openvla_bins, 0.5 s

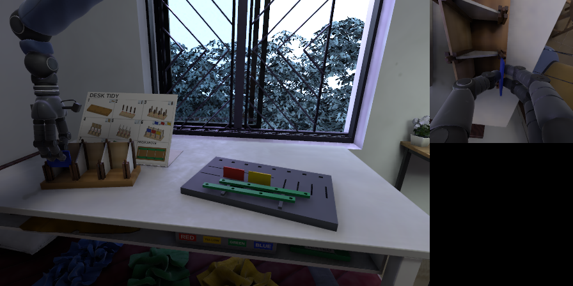R -485 33 702, 1 97 24, 8 24 -97, 0, tips 0 -11 177, 15 11 178, -15 11 178. Base. Camera 367, 1 -95 -31

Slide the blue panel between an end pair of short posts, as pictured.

129 156 138 128 123 127 0 128 128 128 128 128 128 128 128 128 128 128 128
